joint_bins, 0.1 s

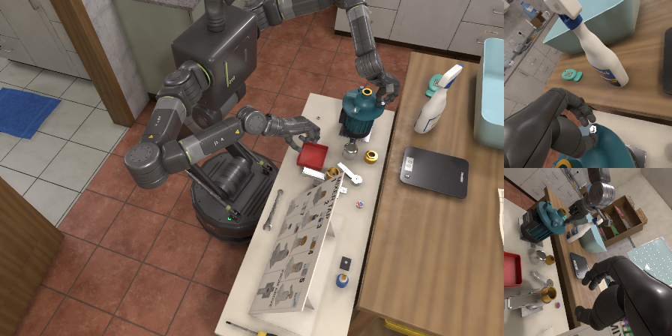R joints 109 70 -97 132 70 -39 11, 435 -155 1064, 46 8 -88, 45 84 31, 35, tips 15 22 124, 23 72 126, 6 72 125, -10 40 66, -21 39 59. L joints 114 30 -120 91 74 -86 115, 562 230 977, 0 0 -100, -57 -82 0, 16, tips 13 -30 124, 23 -60 124, 6 -62 125, -10 -41 61, -22 -41 54. Torso joints 283. Base. Camera 708 -831 1976, -33 46 -82, 85 53 -4

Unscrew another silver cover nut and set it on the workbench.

128 128 128 128 128 128 128 95 128 128 128 128 128 128 128 128 128 128 128 128 128 128 128 131 141 125 136 123 157 89 50 128 128 128 128 128 128 128 128 128 128 128 128 128 129 129 128 128 128 128
